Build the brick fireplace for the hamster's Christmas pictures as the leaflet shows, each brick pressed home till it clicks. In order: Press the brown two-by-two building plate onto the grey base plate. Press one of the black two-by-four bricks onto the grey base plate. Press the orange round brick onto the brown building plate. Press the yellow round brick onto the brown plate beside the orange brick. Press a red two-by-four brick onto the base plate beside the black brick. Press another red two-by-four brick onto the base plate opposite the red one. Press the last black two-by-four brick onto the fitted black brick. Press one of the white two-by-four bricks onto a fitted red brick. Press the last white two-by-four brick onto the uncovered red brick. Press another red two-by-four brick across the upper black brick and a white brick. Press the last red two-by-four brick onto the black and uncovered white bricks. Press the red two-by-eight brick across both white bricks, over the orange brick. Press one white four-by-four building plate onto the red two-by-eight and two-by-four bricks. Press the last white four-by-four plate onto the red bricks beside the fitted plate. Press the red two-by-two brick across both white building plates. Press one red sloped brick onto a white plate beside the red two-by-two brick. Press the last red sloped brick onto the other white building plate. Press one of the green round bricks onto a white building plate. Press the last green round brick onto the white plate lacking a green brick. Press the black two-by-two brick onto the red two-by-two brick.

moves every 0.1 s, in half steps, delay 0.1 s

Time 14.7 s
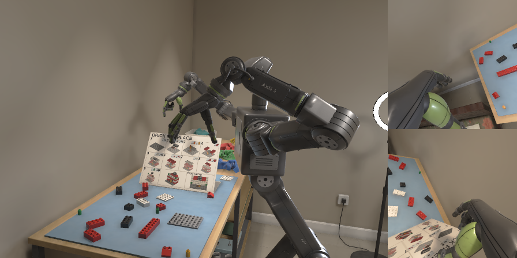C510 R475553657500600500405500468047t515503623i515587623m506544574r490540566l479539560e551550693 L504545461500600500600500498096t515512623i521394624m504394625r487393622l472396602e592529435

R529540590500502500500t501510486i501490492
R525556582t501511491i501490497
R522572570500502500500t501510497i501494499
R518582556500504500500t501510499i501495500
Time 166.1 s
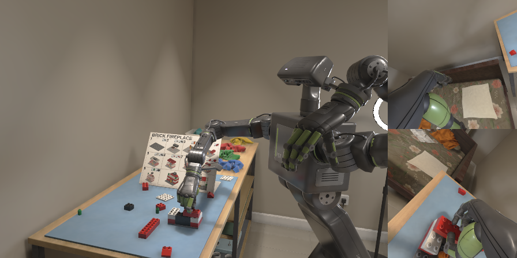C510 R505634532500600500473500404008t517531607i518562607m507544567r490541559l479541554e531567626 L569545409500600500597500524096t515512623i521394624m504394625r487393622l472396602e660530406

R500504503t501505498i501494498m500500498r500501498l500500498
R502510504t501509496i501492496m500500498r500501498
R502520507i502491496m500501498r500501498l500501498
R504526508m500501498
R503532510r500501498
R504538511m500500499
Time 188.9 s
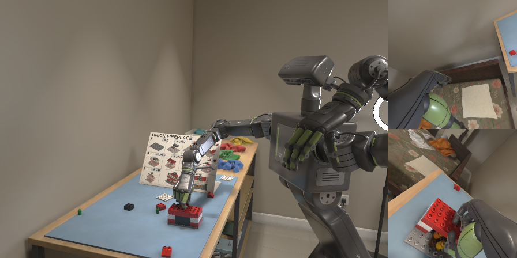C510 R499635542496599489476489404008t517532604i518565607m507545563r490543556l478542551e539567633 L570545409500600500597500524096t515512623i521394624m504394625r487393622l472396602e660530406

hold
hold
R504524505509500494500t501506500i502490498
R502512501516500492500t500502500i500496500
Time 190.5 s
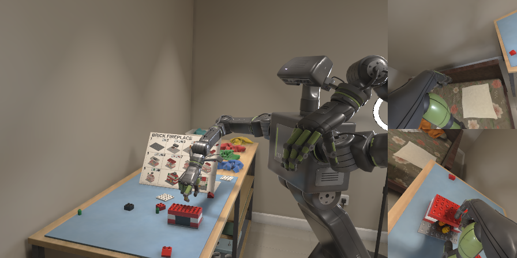C510 R505629552500600500452500412033t516514609i516580610m507544573r490540564l479539557e547562640 L569545409500600500597500524096t515512623i521394624m504394625r487393622l472396602e660530406

R501500558500536500500m500500501
R495500556500536500500
R489498554500536500500l500501501
R486500555500536500500
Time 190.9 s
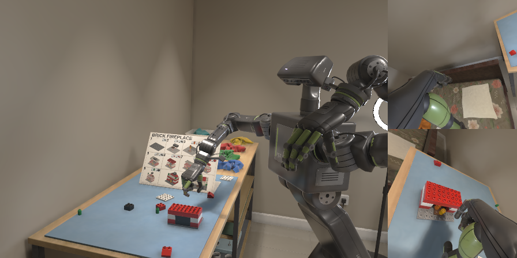C510 R506629563500600500433500426033t516514609i516580610m507544574r490540566l479538559e557559646 L569545409500600500597500524096t515512623i521394624m504394625r487393622l472396602e660530406

R482500554500536500500
R479500554502536501500
R477500553502536501500
R476498552500536500500
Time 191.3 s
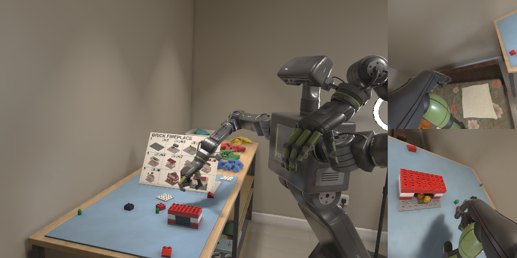C510 R503629575500600500415500447033t516514609i516580610m507544574r490540566l479539560e563556649 L569545409500600500597500524096t515512623i521394624m504394625r487393622l472396602e660530406

R474498553500538500500
R472498549500536500500
R468500549500536500500
R466500547500536500500
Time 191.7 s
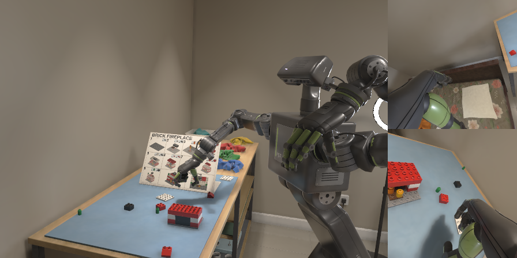C510 R496629588500600500403500476033t516514609i516580610m507544574r490540566l479539560e566555650 L569545409500600500597500524096t515512623i521394624m504394625r487393622l472396602e660530406

R463500545502536501500
R460498540502536501500
R454498530500536500500
R450498522500536500500
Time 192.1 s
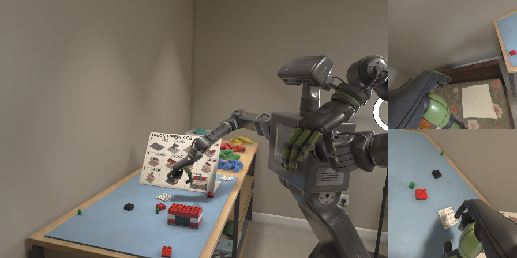C510 R490629596500600500400500500033t516514609i516580610m507544574r490540566l479539560e564556649 L569545409500600500597500524096t515512623i521394624m504394625r487393622l472396602e660530406

R446502512500536500500
R445508506500536500500e445516473
R452520504502536501500
R462532504502536501500
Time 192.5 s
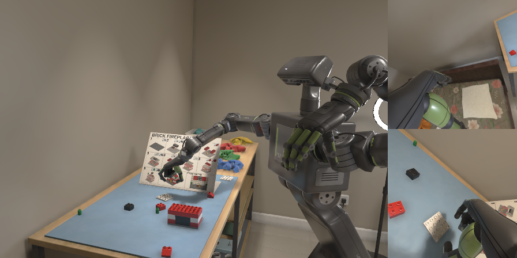C510 R477630601501600499405501530033t516514609i516580610m507544574r490540566l479539560e554560645 L569545409500600500597500524096t515512623i521394624m504394625r487393622l472396602e660530406

R479546501503534500500
R493546500502530501500
R500540500500524500500
R502528501500516500500
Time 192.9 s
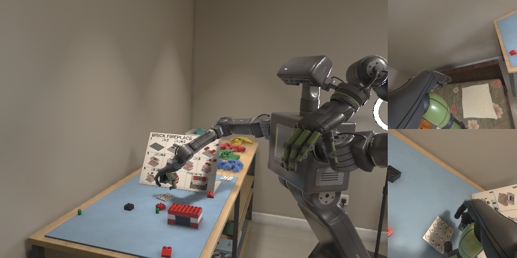C510 R471639601500600500415500553033t516514609i516580610m507544574r490540566l479539560e545565639 L569545409500600500597500524096t515512623i521394624m504394625r487393622l472396602e660530406

R502514501
hold
hold
R502512494500498500500
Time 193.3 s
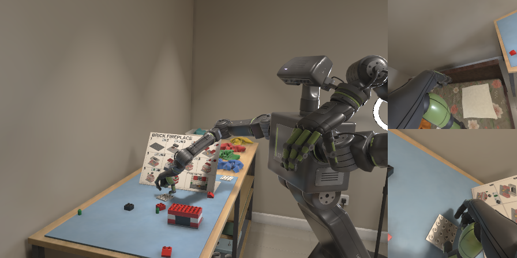C510 R471643601500600500419500559033t516514609i516580610m507544574r490540566l479539560e543567637 L569545409500600500597500524096t515512623i521394624m504394625r487393622l472396602e660530406

R504524491
R503528492500498500500
R501524498
R500514500
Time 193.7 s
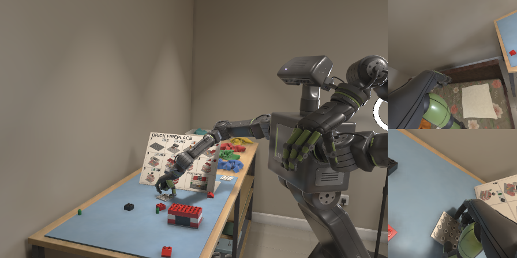C510 R472647600500600500419500558033t516514609i516580610m507544574r490540566l479539560e543569636 L569545409500600500597500524096t515512623i521394624m504394625r487393622l472396602e660530406

hold
Rt501505498i501495498
hold
hold
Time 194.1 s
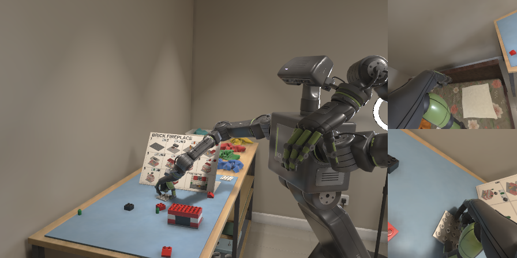C510 R472649600500600500419500558032t516515609i516579609m507544574r490540566l479539560e542570635 L569545409500600500597500524096t515512623i521394624m504394625r487393622l472396602e660530406

Rt499500500i499500500
Rt500503500i500497500m500500498r500500498l500500498
Rm500500497r500500497
Rt500504500i500496499m500500497l501500497
Rm500500497r500500497
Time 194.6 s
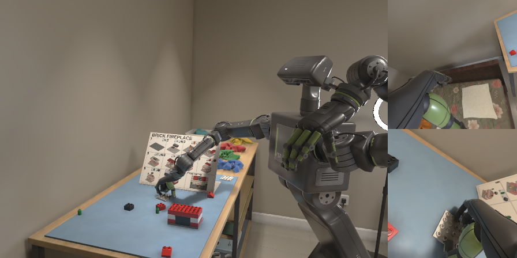C510 R472649600500600500419500558030t516516608i516578608m507544572r490540564l478539558e542570635 L569545409500600500597500524096t515512623i521394624m504394625r487393622l472396602e660530406

Rm500500497r500500497l501501498
Rm500500497l500500498
Rm500500497r500500497l500500498
R501492498
R502474497m500500497r500501498l500501498
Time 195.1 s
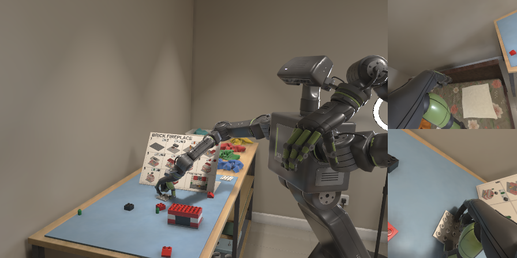C510 R472649600500600500419500558030t516516608i516578608m507544568r490540561l479540555e542570635 L569545409500600500597500524096t515512623i521394624m504394625r487393622l472396602e660530406

R508452486e501480506
R520440465e498480503
R530440445m500501499r499501499l500501499e491488496
R539448429e483496487
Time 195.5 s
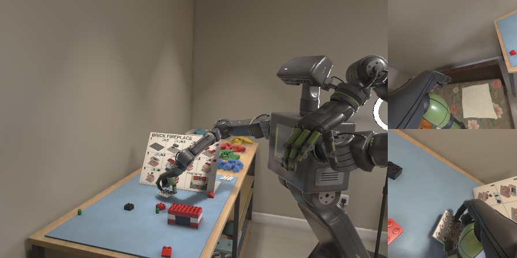C510 R474641596500600500419500558030t516516608i516578608m507544565r491541559l479541553e543567636 L569545409500600500597500524096t515512623i521394624m504394625r487393622l472396602e660530406

R542458422e476500482
R545468418e467506470
R546474414500496500500e464510465
R546482414500492500500e463514459
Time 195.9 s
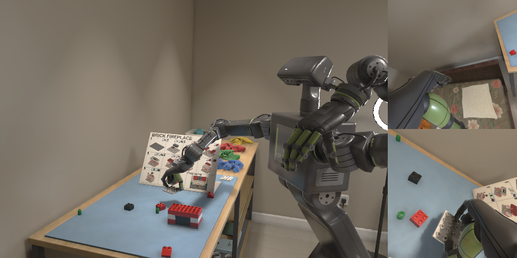C510 R482632582500600500419500558030t516516608i516578608m507545564r490542558l478541552e538567632 L569545409500600500597500524096t515512623i521394624m504394625r487393622l472396602e660530406

R546490414500486500500e464516458
R547494412500478500500e466516456
R547498412500472500500e466518452
R547498412500472500500e467520447
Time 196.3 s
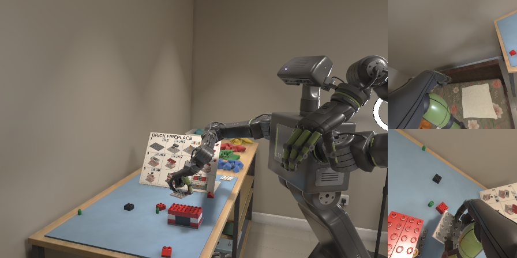C510 R493629561500600500413499549030t516516608i516578608m507545564r490542558l478541552e530570623 L569545409500600500597500524096t515512623i521394624m504394625r487393622l472396602e660530406

R546498417498472499500e470518444
R545498418498474499500e471516443
R536502437500478500500e478514450
R526508457500484500500
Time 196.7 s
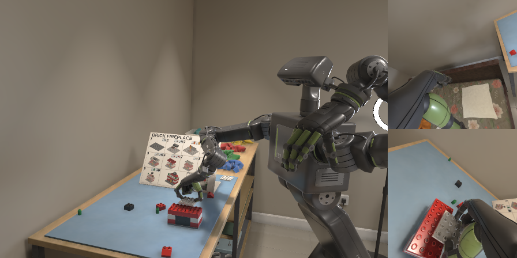C510 R503629542500600500405500530030t516516608i516578608m507545564r490542558l478541552e523574611 L569545409500600500597500524096t515512623i521394624m504394625r487393622l472396602e660530406

R514510478498492499500
hold
hold
R500498503500500500500
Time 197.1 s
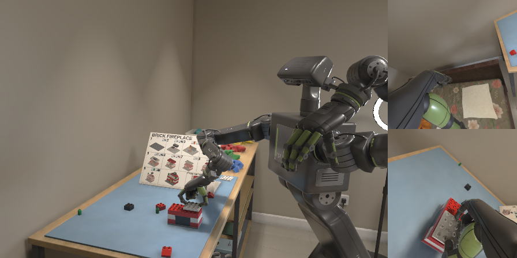C510 R507630535500600500403500523030t516516608i516578608m507545564r490542558l478541552e521576606 L569545409500600500597500524096t515512623i521394624m504394625r487393622l472396602e660530406

hold
R499502502
R499508504
R499512504
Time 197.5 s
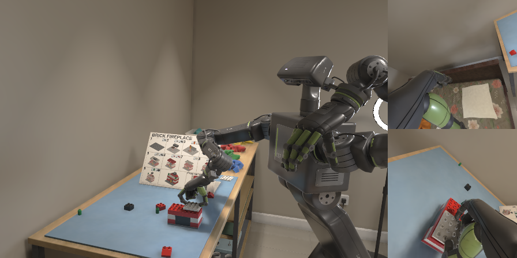C510 R506630535500600500403500523030t516516608i516578608m507545564r490542558l478541552e521576606 L569545409500600500597500524096t515512623i521394624m504394625r487393622l472396602e660530406

R500510503
R502506501
hold
hold
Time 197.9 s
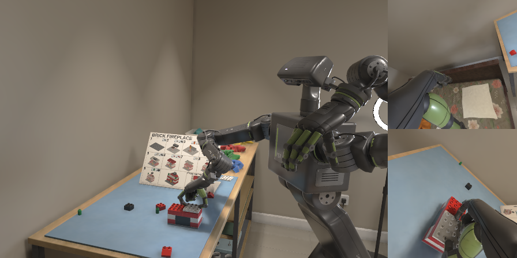C510 R506632536500600500403500523030t516516608i516578608m507545564r490542558l478541552e522577606 L569545409500600500597500524096t515512623i521394624m504394625r487393622l472396602e660530406

R502512504501500498500
R505522504
R506528505
R506534505501498496500
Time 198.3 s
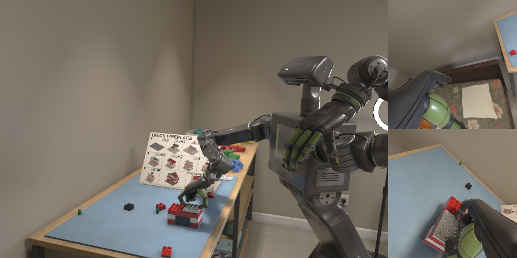C510 R507633536499600500403499523030t515517607i516579607m507545564r490542558l478541552e522578606 L569545409500600500597500524096t515512623i521394624m504394625r487393622l472396602e660530406

R507542508
R507546508500500493500
R507544508501500488500
R507542508501498483500
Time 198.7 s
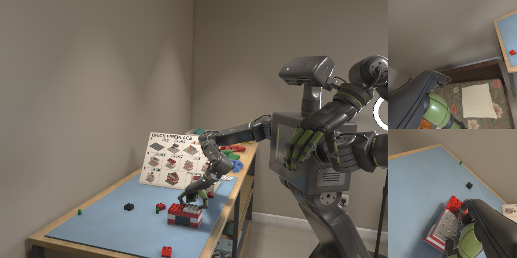C510 R507633536499600498403500523030t516517606i516580605m507545564r490542558l478541552e522578607 L570545409500600500597500524096t515512623i521394624m504394625r487393622l472396602e660530406

R508542506499498482500
R510540507499498484500
R511540506501498488500
hold
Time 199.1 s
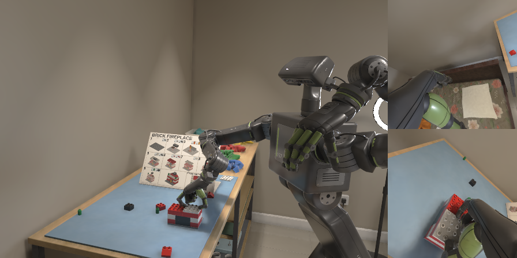C510 R507634536507600496403508523030t516517607i516579604m507545564r490542558l478541552e523577609 L569545409500600500597500524096t515512623i521394624m504394625r487393622l472396602e660530406

hold
R508526503e498500496
R505512504t500502500i500496503
R502500501t500501500i500499501
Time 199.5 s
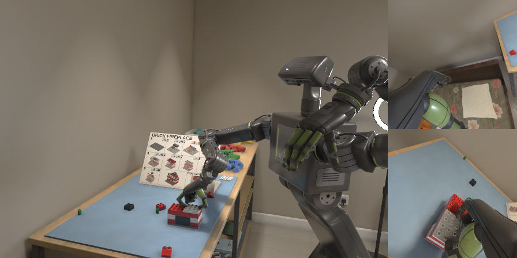C510 R507634536508600497403508523031t516516607i516579604m507545564r490542558l478541552e522577608 L569545409500600500597500524096t515512623i521394624m504394625r487393622l472396602e660530406

R500490500t500499499i500501501
R500486500501500496500t499497501i499504505
R499484502t499496503i499504506
R500482503t499496504i499502504m500499504r500500502l500499502
